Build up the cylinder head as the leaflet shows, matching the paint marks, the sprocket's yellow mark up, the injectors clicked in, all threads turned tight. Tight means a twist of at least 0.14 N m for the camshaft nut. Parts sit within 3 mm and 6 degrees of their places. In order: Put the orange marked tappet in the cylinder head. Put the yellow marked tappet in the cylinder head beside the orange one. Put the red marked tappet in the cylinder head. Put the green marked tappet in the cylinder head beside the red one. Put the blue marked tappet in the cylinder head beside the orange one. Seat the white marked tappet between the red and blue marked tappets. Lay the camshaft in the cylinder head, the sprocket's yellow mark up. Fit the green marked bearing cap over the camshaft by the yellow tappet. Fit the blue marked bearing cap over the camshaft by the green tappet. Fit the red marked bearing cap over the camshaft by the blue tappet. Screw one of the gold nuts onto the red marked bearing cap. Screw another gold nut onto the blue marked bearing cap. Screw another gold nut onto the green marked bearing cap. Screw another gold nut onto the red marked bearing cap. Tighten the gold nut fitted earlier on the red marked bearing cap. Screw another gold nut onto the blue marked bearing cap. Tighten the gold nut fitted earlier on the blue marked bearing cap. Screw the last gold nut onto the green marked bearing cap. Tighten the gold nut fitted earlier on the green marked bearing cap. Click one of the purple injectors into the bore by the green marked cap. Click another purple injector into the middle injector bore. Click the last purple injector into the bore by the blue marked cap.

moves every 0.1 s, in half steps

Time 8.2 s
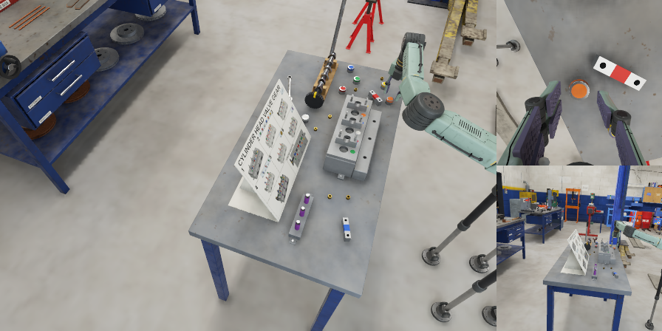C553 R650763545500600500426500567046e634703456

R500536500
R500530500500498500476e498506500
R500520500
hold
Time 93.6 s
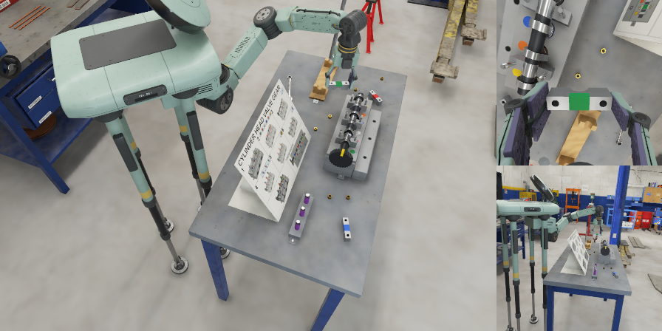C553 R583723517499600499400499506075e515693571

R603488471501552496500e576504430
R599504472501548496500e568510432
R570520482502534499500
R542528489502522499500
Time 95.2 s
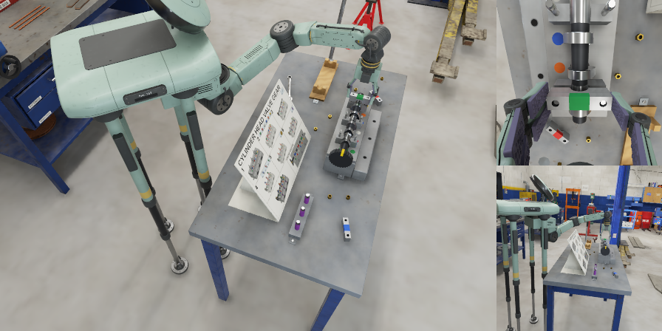C553 R602736512500600500407500538075e530700560

hold
R500504500
hold
hold
R500500500500500500510
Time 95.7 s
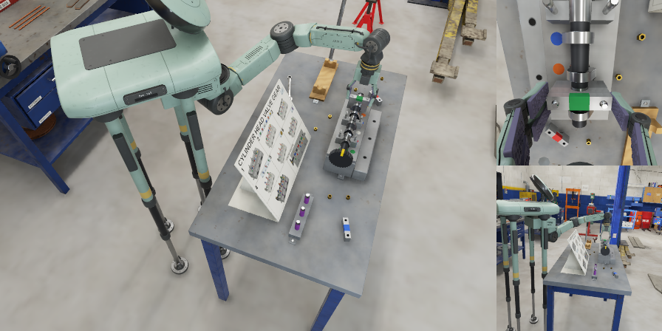C553 R602738512500600500407500538075e530702560

hold
hold
hold
hold
hold
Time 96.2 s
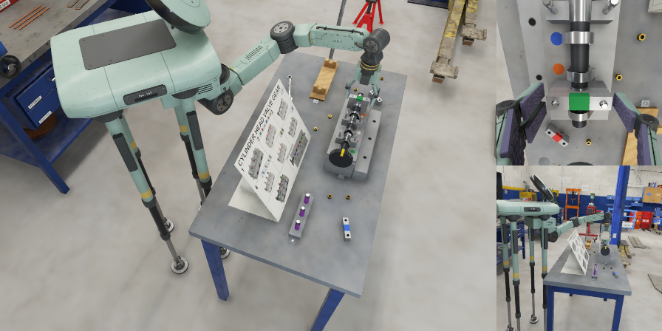C553 R602738512500600500407500538085e530702560

R500488500
R500472500
R498458500
R499450496500500500507
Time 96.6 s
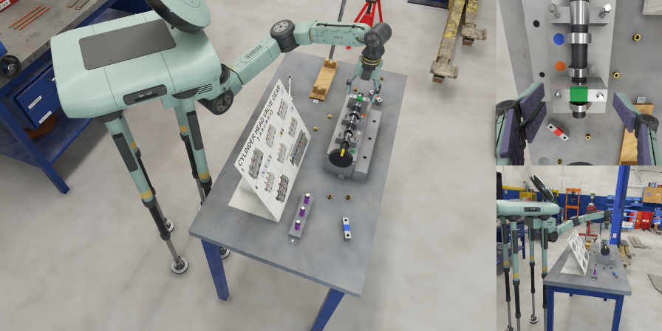C553 R602731512500600500407500538085e530699559

R500448482
R499450461e510468465
R497464434e517470455
R497482419e522482452
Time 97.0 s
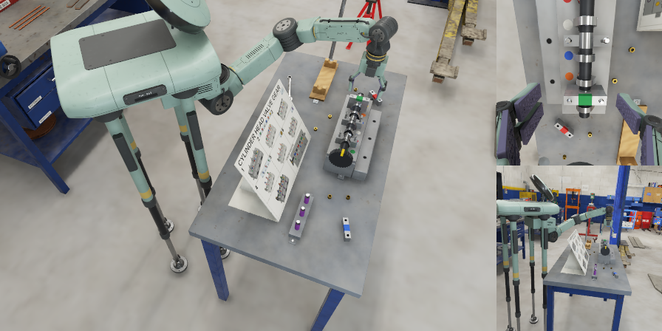C553 R602722502500600500407500538092e533694552

R500504432
R499518461
R499516485
hold
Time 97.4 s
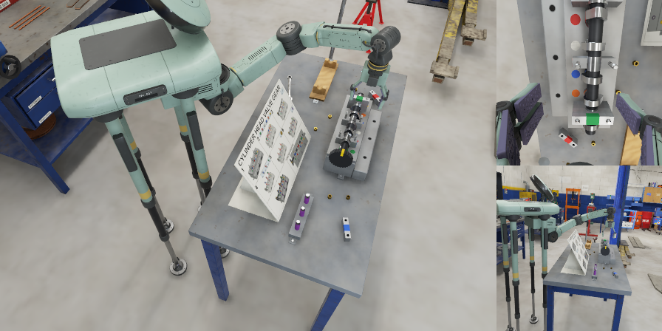C553 R602724494500600500407500538092e536694547

hold
hold
hold
B497500504
B491499510
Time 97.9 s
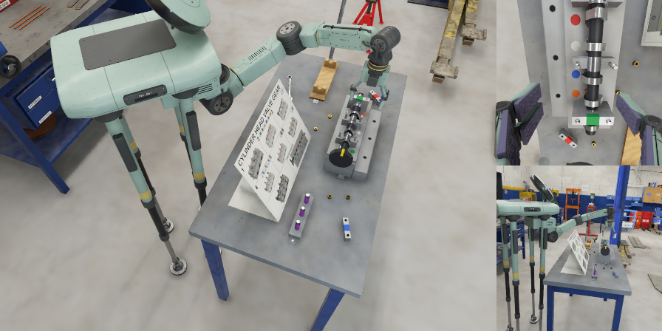C553 R602725494500600500407500537092e535694547

B484499518
B477498526
B471498533
B465497540
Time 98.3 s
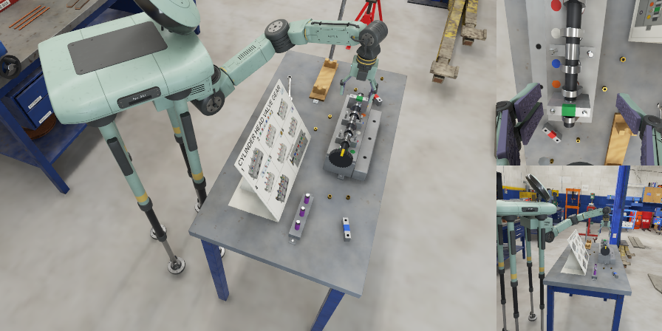C553 R594725502500600500405500532092e522694552

B460497546
B454496553
B449495559
B444493565
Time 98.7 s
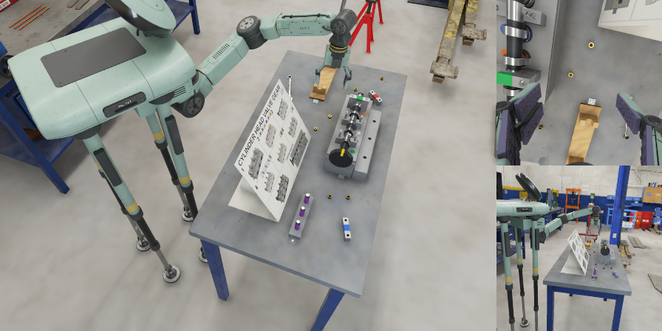C553 R570725523500600499401500515092e493694559

B442493567
B437493573
B435492576
B432492579
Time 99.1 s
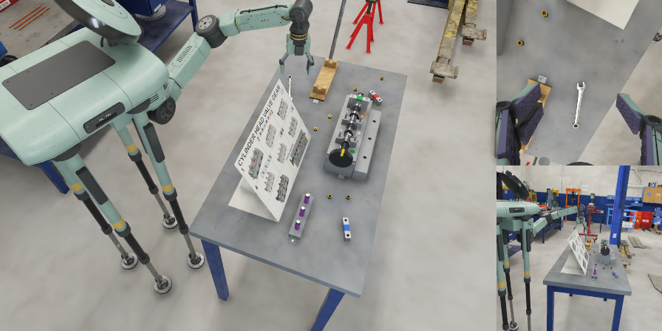C553 R541725539500600499400500497092e454694561

B430491581
B428491583
B429491582
B429491583
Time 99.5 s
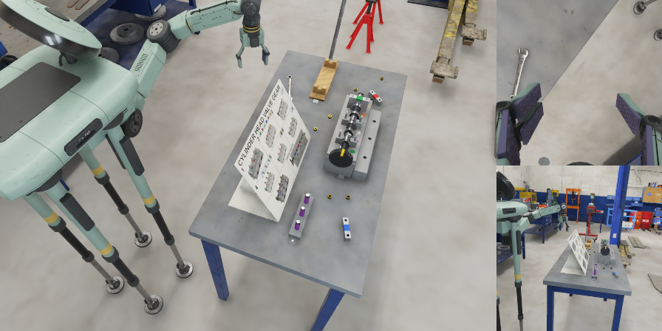C553 R493724554500600499404500470092e408694553

B430491582
B430491581
B432492578
B437493573
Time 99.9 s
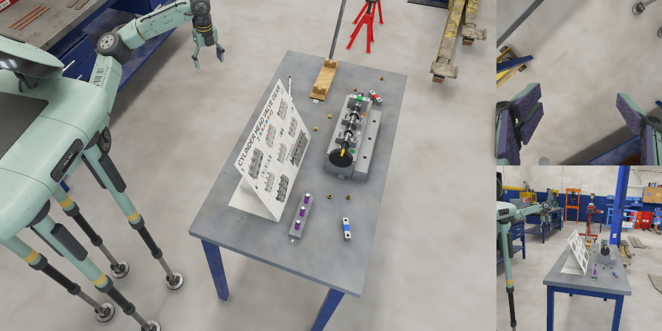C553 R454724556501600500413500451092e367694534

B439493571
B443493567
B448494561
B452495556
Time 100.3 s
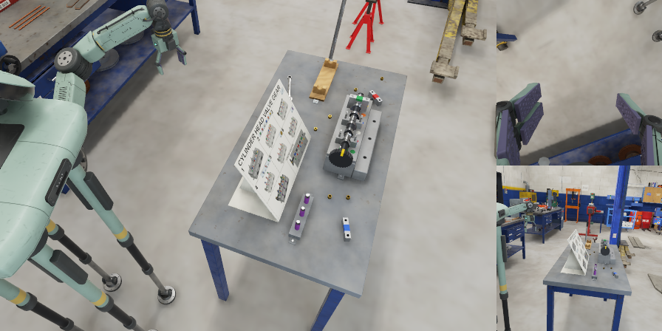C553 R412724549501600500427500432092e336694511

B458496548
B463497543
B468498537
B474498530
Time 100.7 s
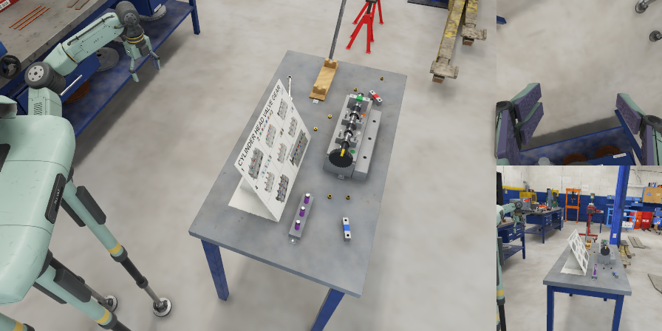C553 R392724541501600500435500424092e319694493

B481499522
B487499515
B494500507
B497499502
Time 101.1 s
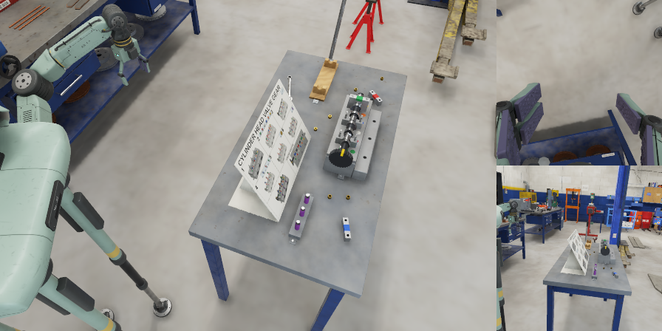C553 R381724536501600500440500420092e313694486

B495497502
B490493505
B484490507
B479486509
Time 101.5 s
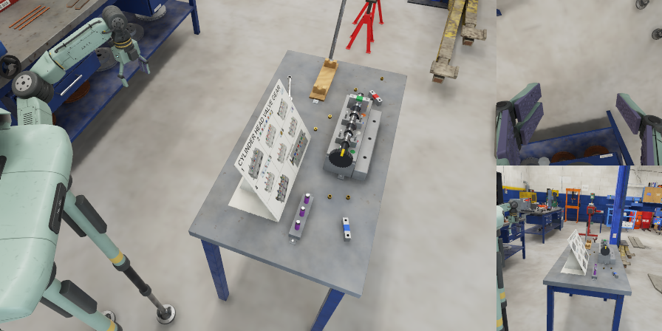C553 R382725534500600500441500419092e314694482

B474483512
B470480514
B465477516
B461474518
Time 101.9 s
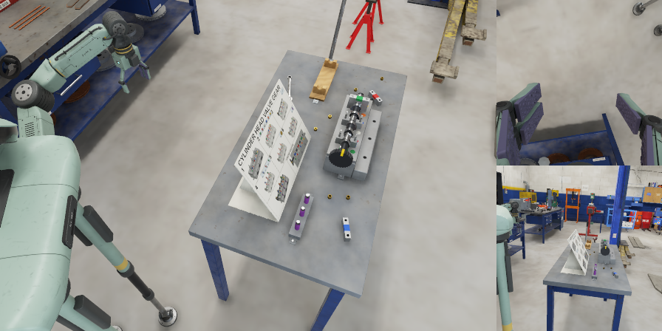C553 R385725524501600500444500417092e319694470

B457471520
B454469521
B451467523
B448465525
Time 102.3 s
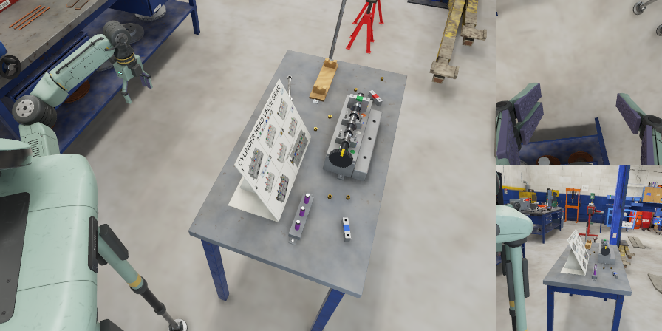C553 R389725509501600500450500414092e327694451

B446463525
B444462526
B441460527
B440459528
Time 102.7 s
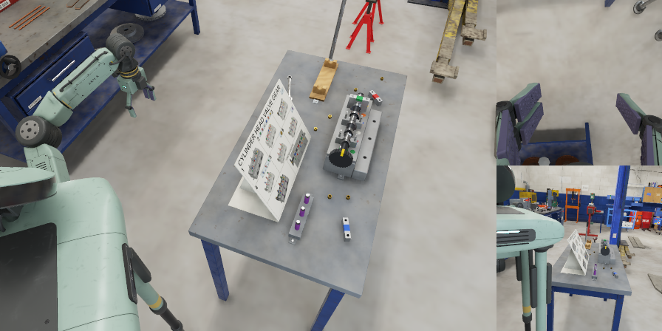C553 R396725493501600500456500410092e340694428

B440459528
B440459528
B439459528
B438458529
